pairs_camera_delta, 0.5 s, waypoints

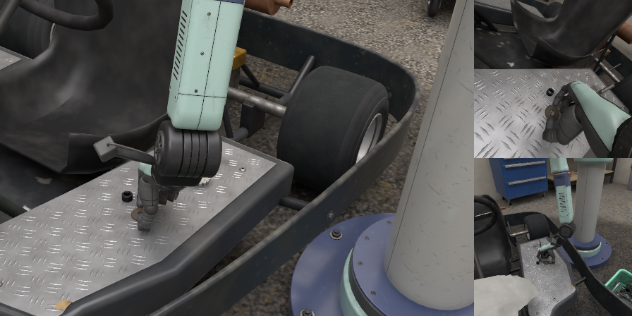R -156 94 960, -29 82 49, -15 -55 82, 17, tips 17 22 107, 18 64 108, 7 44 68, -10 40 59, -21 40 54. Camera 926, 3 -78 -63

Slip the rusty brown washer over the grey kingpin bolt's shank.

position x=+2 y=-12 z=-7 rotation rx=+0.2 ry=+0.4 rz=+0.3 grip=-2 thumb thumb_x=-1 thumb_y=+0 thumb_z=-1 index index_x=+0 index_y=-4 index_z=-1 middle middle_x=+0 middle_y=+1 middle_z=-3 ring ring_x=-1 ring_y=+2 ring_z=-2 little little_x=+0 little_y=+0 little_z=-1
